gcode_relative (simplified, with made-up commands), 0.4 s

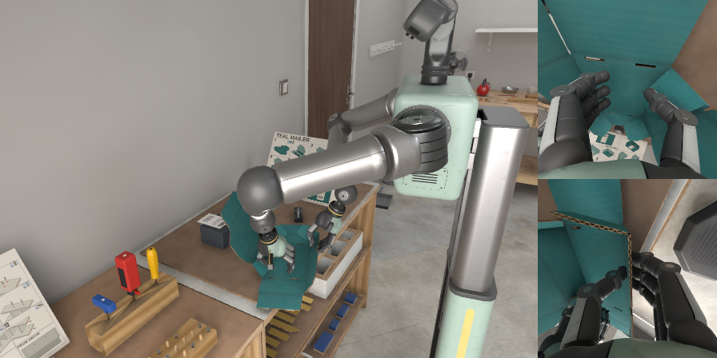R 374 -74 873, 42 10 -90, -88 -20 -43, 0, tips 0 -7 144, 23 8 146, 0 7 146, -23 7 146. L 456 81 879, -6 -39 -92, 97 19 -14, 49, tips 0 34 145, 23 -33 147, 0 -33 147, -23 -33 147. Base. Camera 86 1073 1654, 34 -85 -40, -93 -36 -3

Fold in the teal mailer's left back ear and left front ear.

T1 G91 G1 X-0.4 Y0.2 Z-0.1 A0.2 B0.0 C0.1 S0.0
T2 G91 G1 X-1.0 Y-2.1 Z13.1 A0.0 B0.0 C0.0 S49.7
